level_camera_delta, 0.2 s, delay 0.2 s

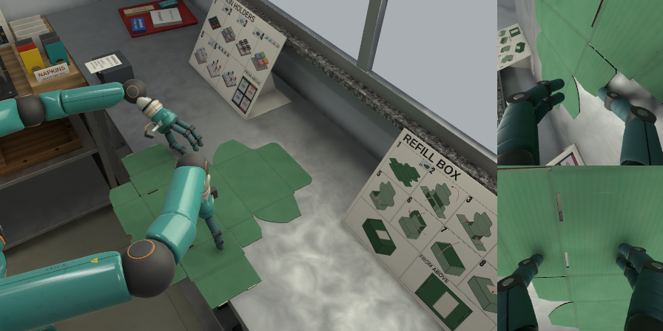R -113 930 677, 6 100 5, -55 -1 84, 112, tips 0 -66 145, 12 64 146, -12 63 147. L -176 908 952, 68 62 -38, -54 78 31, 49, tips 0 35 145, 12 -31 146, -12 -31 146. Base. Camera 948, 0 72 70, 100 0 0

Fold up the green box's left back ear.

R500516498499500500499t500502501i500499501m500500500 L506483494499500500503t500502501i500500500m500500500 B500500500
